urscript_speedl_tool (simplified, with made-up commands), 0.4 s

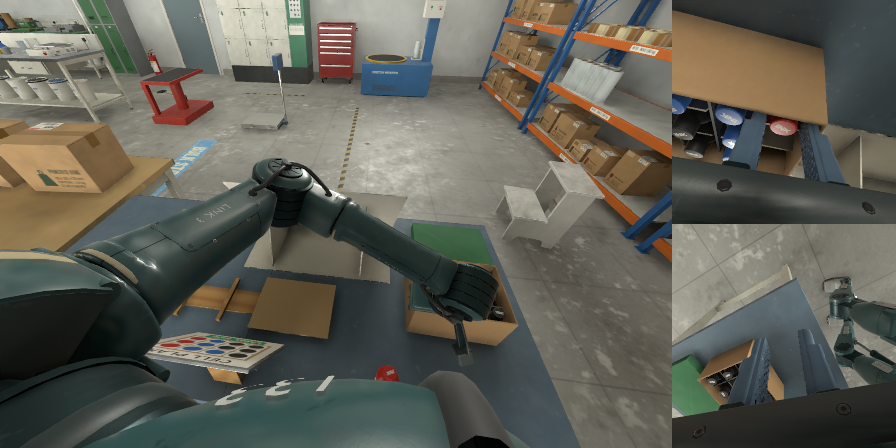R 440 262 59, 0 100 0, -39 0 -92, 27. L 198 489 273, 8 91 42, -99 1 17, 30. Base. Head 23 43. Camera 586, 0 68 73, 100 0 0

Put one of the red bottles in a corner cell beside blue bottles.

right: speedl(in_tool([0.000, 0.000, 0.000, 0.00, 0.00, 0.00]), a=5)
right: rq_move(193)
left: speedl(in_tool([-0.002, 0.000, -0.003, 0.00, 0.00, 0.00]), a=5)
left: rq_move(193)
set_base([0.000, 0.000, 0.000])
set_head([0.00, 0.00])
